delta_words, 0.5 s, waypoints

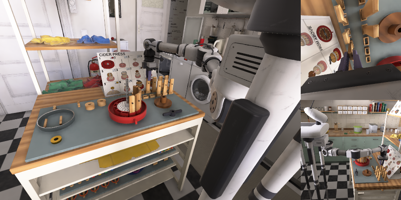R 5 355 930, 0 100 0, 44 0 -90, 14. Base. Camera 477, 3 49 87, 100 -5 0

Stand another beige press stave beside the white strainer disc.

R left 3 up 37 near 2 tipaway 0 close 14 B499500500
